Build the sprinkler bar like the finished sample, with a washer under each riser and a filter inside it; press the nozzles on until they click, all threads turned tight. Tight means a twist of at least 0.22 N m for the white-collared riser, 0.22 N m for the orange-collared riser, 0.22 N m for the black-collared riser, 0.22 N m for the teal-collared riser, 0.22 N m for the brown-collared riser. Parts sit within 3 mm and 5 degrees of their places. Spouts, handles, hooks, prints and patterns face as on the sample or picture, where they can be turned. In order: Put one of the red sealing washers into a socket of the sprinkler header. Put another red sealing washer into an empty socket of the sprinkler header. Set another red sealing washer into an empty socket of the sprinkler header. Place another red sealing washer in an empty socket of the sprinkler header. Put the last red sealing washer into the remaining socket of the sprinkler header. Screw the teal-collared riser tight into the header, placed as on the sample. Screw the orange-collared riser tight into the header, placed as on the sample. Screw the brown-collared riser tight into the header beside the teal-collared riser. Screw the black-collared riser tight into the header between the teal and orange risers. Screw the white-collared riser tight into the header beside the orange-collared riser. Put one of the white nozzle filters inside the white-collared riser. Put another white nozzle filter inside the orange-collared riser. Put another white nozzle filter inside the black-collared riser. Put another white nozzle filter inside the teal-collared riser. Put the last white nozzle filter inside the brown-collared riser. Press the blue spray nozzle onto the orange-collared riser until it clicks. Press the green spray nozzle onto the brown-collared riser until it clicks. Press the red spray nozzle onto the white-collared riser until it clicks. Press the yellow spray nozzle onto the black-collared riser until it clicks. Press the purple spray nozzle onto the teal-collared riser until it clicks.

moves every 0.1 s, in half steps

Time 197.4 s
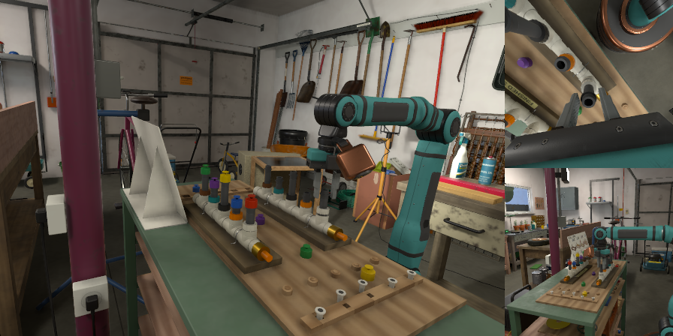C513 R551563446500600500599500515036

R501498502499370498500
R500498500500370500500
R500498500500376500500
R503498501500414500500
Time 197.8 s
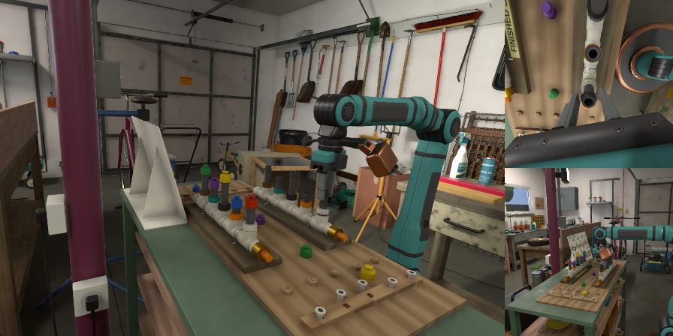C513 R551563446500600500565501576036

hold
hold
hold
R500498500500500500500
hold
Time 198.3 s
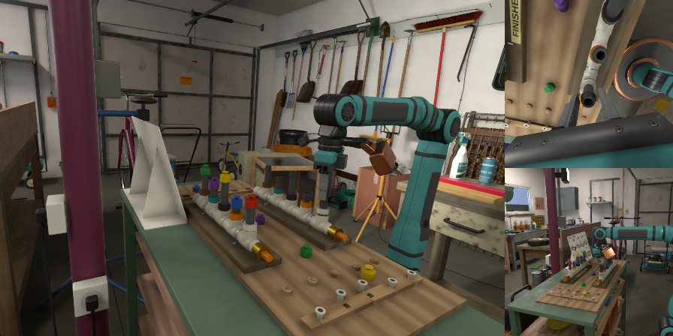C513 R551563446500600500550500586036

hold
R503498501500546500484
R503498501500590500500
R503498501500622500500
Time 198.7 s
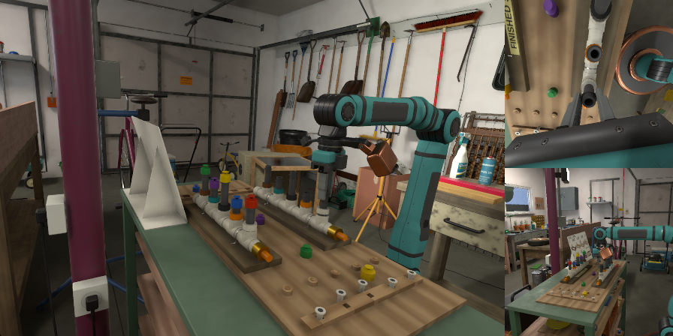C513 R551563446500600500562500578026

R503500501500630500500
R503500501500632500500
R504500503500630500492
R504500503500630500500
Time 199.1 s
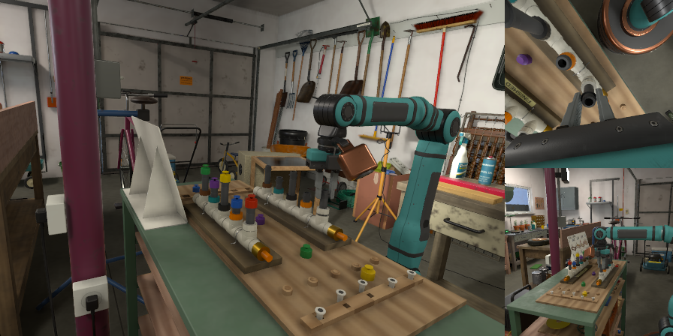C513 R551563446500600500600500499026

R503500501500630500500
R503500501500630500500
R503500501500630500500
R503500501500630500500
